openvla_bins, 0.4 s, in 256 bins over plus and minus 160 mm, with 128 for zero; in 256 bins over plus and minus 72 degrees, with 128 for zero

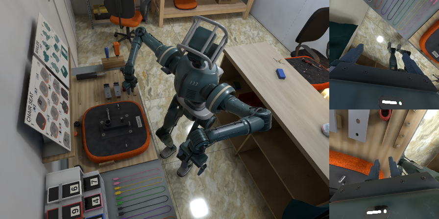R -255 -132 1585, -7 62 78, 66 -56 50, 26. L 115 242 959, -7 62 78, -66 -62 43, 110. Base. Camera 1277, 7 -62 -78

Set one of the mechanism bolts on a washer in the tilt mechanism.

142 118 170 128 130 130 60 128 128 128 128 128 128 255 128 128 128
